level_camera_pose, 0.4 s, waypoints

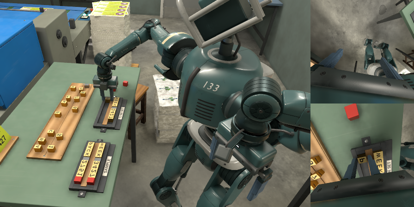R -212 726 955, 1 100 -1, 100 -1 -7, 32. L 189 446 323, 0 100 0, -50 0 87, 110. Base. Camera 1639, 2 62 79, 100 -4 0
R447682489501600499600499493032 L547612331500600500450500587110 B500500500

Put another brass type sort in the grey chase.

R440674479500600500600500493044 B499500500
